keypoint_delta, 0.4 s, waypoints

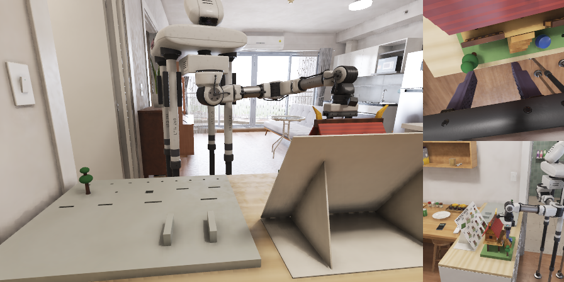R 490 170 806, 0 100 0, -100 0 -10, 56. Base. Camera 344, 0 23 97, 100 1 0

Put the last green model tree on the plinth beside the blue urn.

R358503473497501500497500500 B500500500
